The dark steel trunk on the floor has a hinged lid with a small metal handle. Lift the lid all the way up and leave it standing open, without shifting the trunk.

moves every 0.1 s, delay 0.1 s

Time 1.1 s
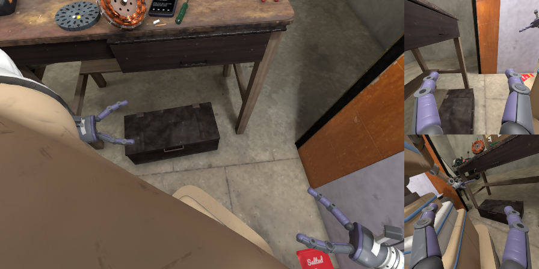C563 R564625262418507556554543573126t500426646i500574647e609581179 L439642335596507527526509404126t500575646i500426647e389578288

R500499499 L500499499
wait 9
R500501499 L500500499
R500506499e498510501 L500505499e500506501
R499513499e496520500 L499512499e501514502
R499520499e496527500 L499519500e502520503
R500524499e497528503 L500523500500500500500e504524505
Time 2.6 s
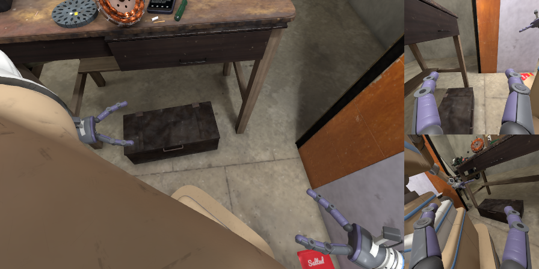C564 R559630257418507557554543573126t500426646i500574647e603585174 L434647330596507527526509404126t500575646i500426647e384581284

R500525499e497527504 L500525499e505525506
R499523499e498526503 L500523499e504523505
R500520499e499524501 L500521499e502521504
R500520499e500524500 L500520499e502521503
R500520499e500524500 L500520500e502521504
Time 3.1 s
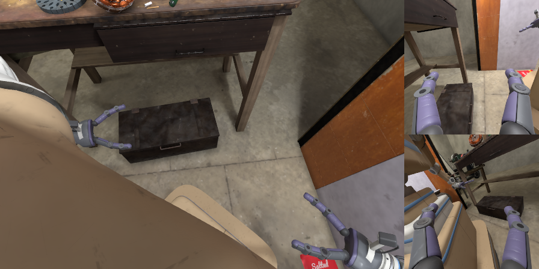C563 R561630259417507556553543573126t500426646i500574647e605586178 L435647331596507528527508404126t500575646i500426647e388581286

R500520499e499524501 L499520500e502520504
R500519499e500523500 L499518500e501519503
R500519500500500501500e500524501 L500519499e501520503
R500520500e500524500 L501519499e502521503
R500520500500500500500e499525500 L500520500e502521504
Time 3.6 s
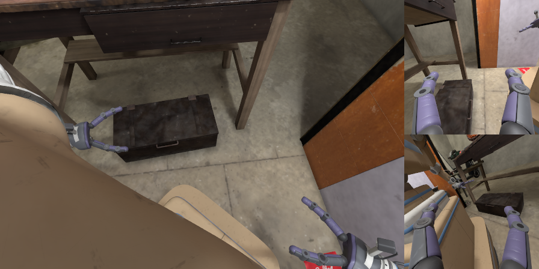C563 R559629255418507556553543573126t500426646i500574647e603586173 L434646327596507527526508404126t500575646i500426647e388579285

R500519500e499525500 L500519500e502521504
R500518499e498525499 L500518500e501520503
R500513500e499524497 L501513500e498517501
R500506500e498516497 L501507500e499511501
R500501500501500500500
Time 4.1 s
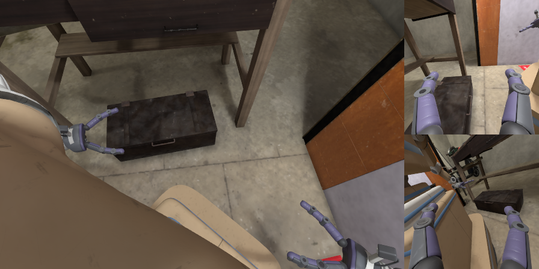C563 R557628254417507556553543573126t500426646i500574647e600589171 L432644326596507527527508404126t500575646i500426647e386579285

hold
hold
hold
hold
L503502501500500503500t500488500i500512500
R500499499 L507505503500499506500
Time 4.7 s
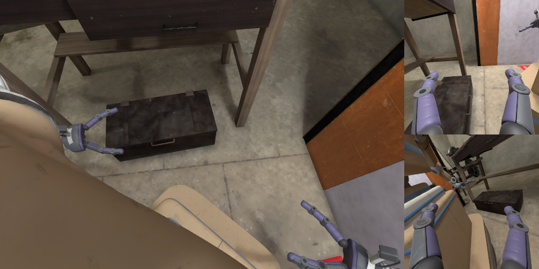C563 R556626254417507556553542573126t500426646i500574647e599589171 L431643326596507527527508404126t500575646i500426647e385579284

L511509505500498510500t500489500i500511500
L513512506500498513500t500493499i500510499
L516514507499497516500t500494500i500511500
L517516509499497518500t500494500i500511500
L518518509499497519500t500494500i500512500
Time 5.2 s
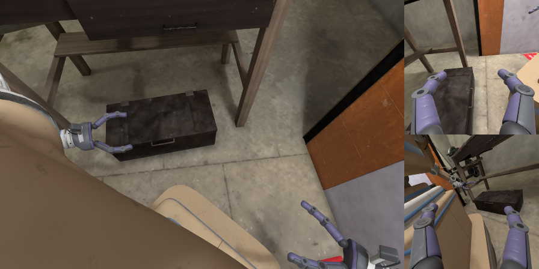C563 R556626254417507556553542573126t500426646i500574647e599589171 L437649329592525530527513405099t500559646i500444647e384578278

L518519509499497519500t500493500i500512496
L517519508499496519500t500493500i500512492
L516520508500496519500t500492500i500506495
L516521507499497519500t500492498i500503495
L516521507499497519500t500492495
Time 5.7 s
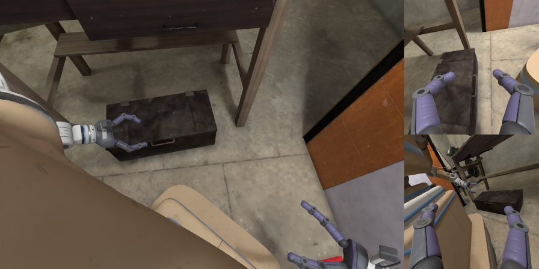C563 R556626254417506556553542573126t500426646i500574647e599589171 L446660334577554534527521406071t500549646i500461641e386581271

L514522507499496519500t500493493i500500499
L513523507499496519500t500495501i500510497
L513523506499497519500t500501501i500500499
L512524505499497519500t500497499i500503500
L510525504499497519500t500491496i500509498
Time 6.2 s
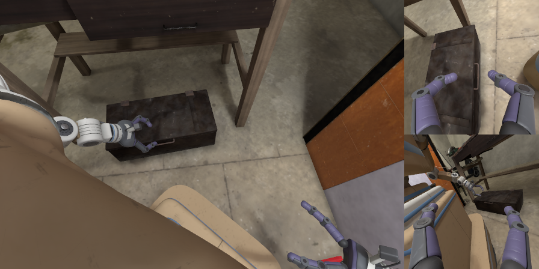C563 R556626254417506556553542573126t500426646i500574647e599589171 L453672337556574537525527407057t500539642i500466638e392588272

L509525503499497519500t500499496i500497500
L507524502499497517500t500502497
L505522502499497515500
L503517501500498512500
L502512500500498509500
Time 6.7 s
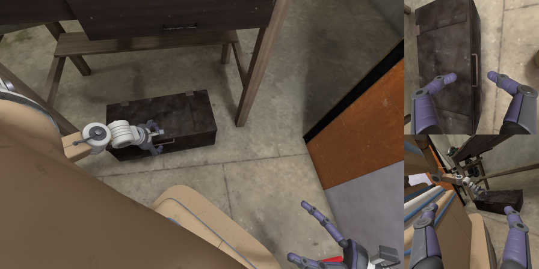C563 R556626254417507556553542573126t500426646i500574647e599589170 L457686340526589538520533408058t500538638i500464638e404597274

L500506499500499505500
L500501499
L499499500500500501500
hold
hold
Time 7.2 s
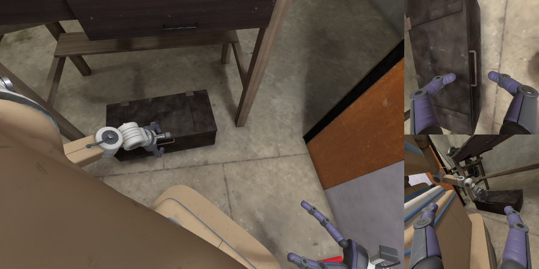C563 R556626253417506556553542573126t500426646i500574647e599589170 L457690339518591538518535408060t500538638i500462638e408600275

L500498500
hold
L500503502
L499512505501499500500
L498520509502499500500
L497525511503500501500
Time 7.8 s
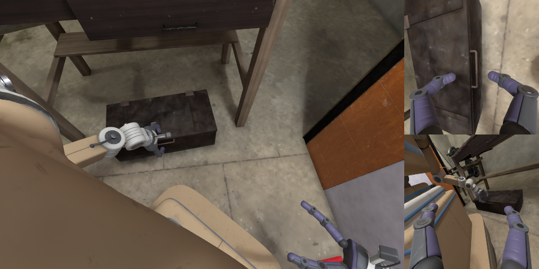C563 R556626254417506556553542573126t500426646i500574647e599589171 L457693341517591538519535408060t500538638i500462638e410600276

L498526513504500501500
L498523513504500501500
L497517513504500500500
L497510513503500500500
L497505512
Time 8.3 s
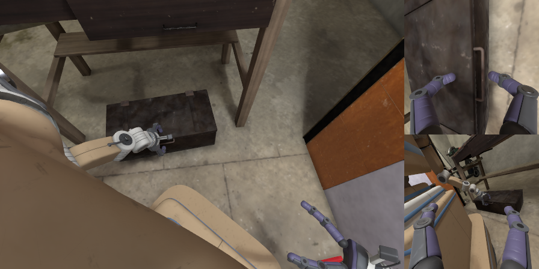C563 R556626253417506556553542573126t500426646i500574647e599589170 L456705347516588544518541411060t500538638i500462638e420604283

L498502510
L498499508
L498497505i500500501
L499494503
L500492501
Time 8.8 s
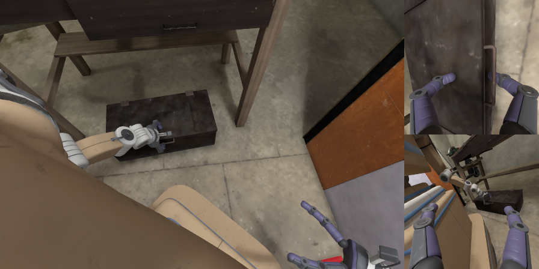C563 R556626253417506556553543573126t500426646i500574647e599589170 L454706352516588545518542411061t500539638i500462638e422604287

L500490501499500500500
L500487502498500499500t500497499
L499485503t500496499
L499482504497500499500t500495499
L498478508t500493498
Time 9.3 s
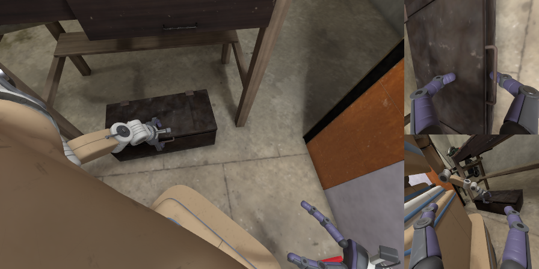C563 R556626253417506556553542573126t500426646i500574647e599589170 L454701353516589543518540410064t500542639i500462639e419603285

L497474513497500499500e486492509
L496470518t500491498e486491512
L496465521498499499500t500491498
L495460523499499500500t500490498
L495457525502500500500
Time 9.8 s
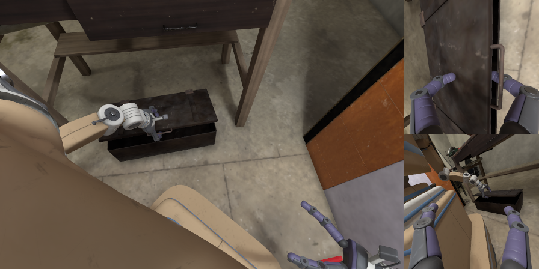C563 R556626253417506556553542573126t500426646i500574647e599589171 L453688359517590540519537409062t500540637i500462639e412600288

L494454526505500501500t500492499
L494452527509500501500
L493452529512500502500
L493455531515500503500
L492461534515500503500t500495499
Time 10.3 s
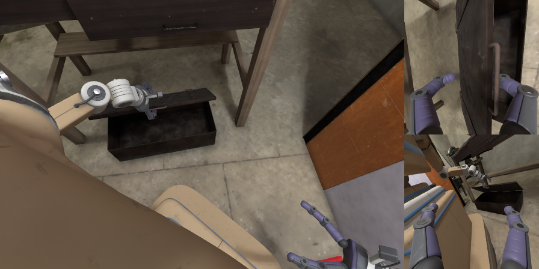C563 R556626253417506556553542573126t500426646i500574647e599589170 L450665373515584552518550415058t500536637i500462639e405595290

L492465538515500503500
L491475540513500502500t500496499
L491488540512500502500
L491496539511500502500t500498500e509499519
L493500535510501502500t500500501e511500518
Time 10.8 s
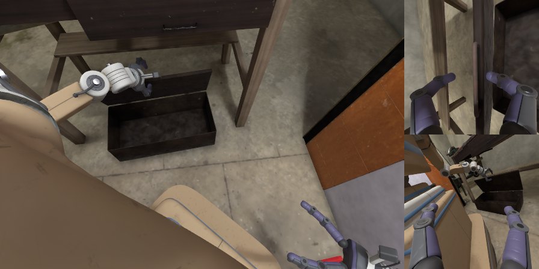C563 R556626253417506556553543573126t500426646i500574647e599589171 L446653394512570570515569429056t500534637i500462639e404593296

L493501530509501502500t500501501e513501516
L494502525507500501500e514501514
L495502522505500501500t500502500
L496502519504500501500t500502500
L497501516503500501500t500502500
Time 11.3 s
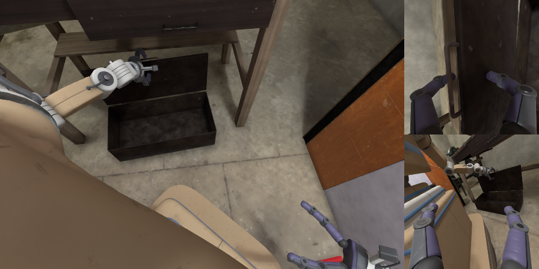C563 R556626253417507556553543573126t500426646i500574647e599589170 L443654408510561579513578438057t500536637i500462639e410592304

L497500513502500500500t500502500
L498499511502500500500
L498499509502500500500i500501499
L499499508
L499499507501500500500i500501499
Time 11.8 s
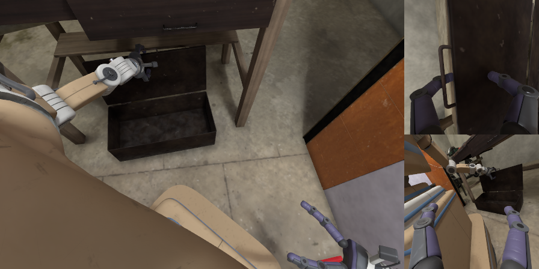C563 R556626253417507556553542573126t500426646i500574647e599589170 L441655415510558581512580441060t500538637i500461639e414592309

L499499505
L499499503501500500500
L499498502i500502499
hold
Li500502500
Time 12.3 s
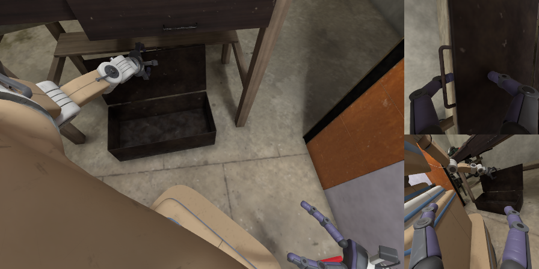C563 R556626253417507556553543573126t500426646i500574647e599589170 L441655418510557581512580442060t500538637i500462638e417592311

Li500502500
hold
hold
Li500502500
L500496498
L500496498501500500500
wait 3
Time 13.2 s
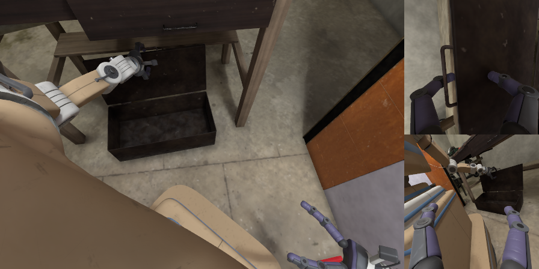C563 R556626253417507556553542573126t500426646i500574647e599589170 L441655418510557582512581442060t500538637i500462638e416592311

L500496499t500507508i500492509
L500494500t500520508i500477509
L499491500t500532507i500461505
L499489501t500526503i500471501
L500489500i500485499
L500489499t500507500
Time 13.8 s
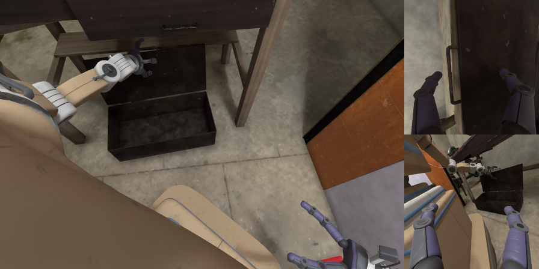C563 R556626253417506556553542573126t500426646i500574647e599589170 L441652418510557582512581443124t500568647i500428647e415591311

L501490495t500503499
L502492490
L504496479
L506498469
L508498459
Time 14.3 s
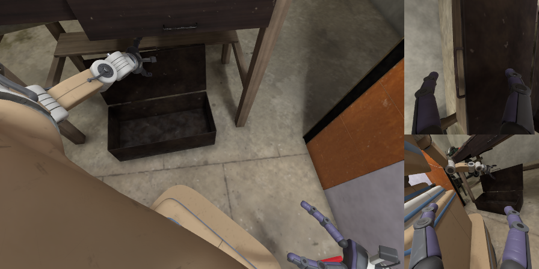C563 R556626253417506556553543573126t500426646i500574647e599589170 L442649413510557582512581442126t500574646i500425647e410591307

L509498453
L510499450e485503469
L510499451e487502471
L508499459
L506499470
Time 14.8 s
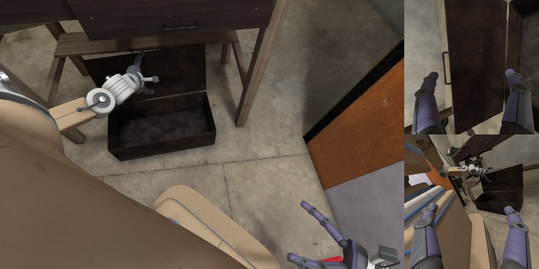C563 R556626253417506556553542573126t500426646i500574647e599589170 L447649390510557582512581442126t500574646i500425647e402593291

L504499483
hold
hold
hold
hold
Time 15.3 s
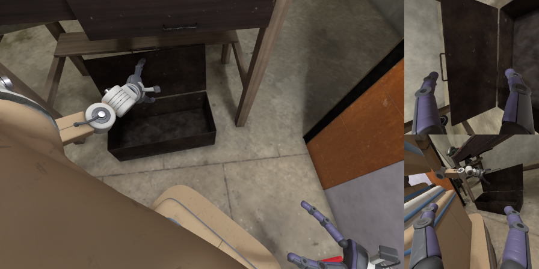C563 R556626253417506556553543573126t500426646i500574647e599589170 L448649382510557582512581442126t500574646i500425647e401594286

hold
L500499500
hold
L500499500
L500499500
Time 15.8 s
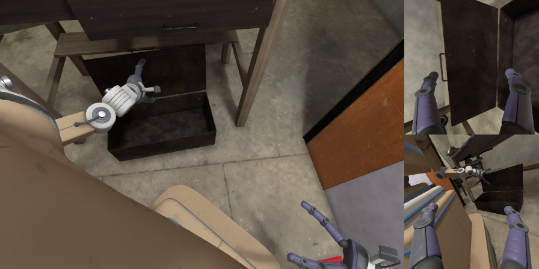C563 R556626253417506556553542573126t500426646i500574647e599589170 L448649382510557582512581443126t500574646i500425647e401594286

hold
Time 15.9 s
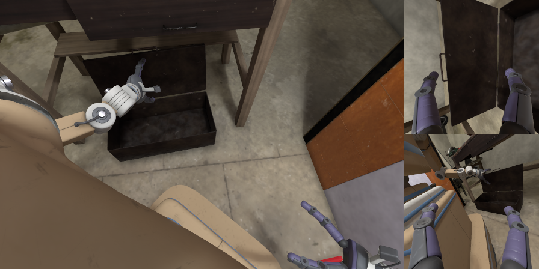C563 R556626253417506556553542573126t500426646i500574647e599589170 L448649382510557582512581443126t500574646i500425647e401594286

hold
hold
hold
hold
hold
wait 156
done
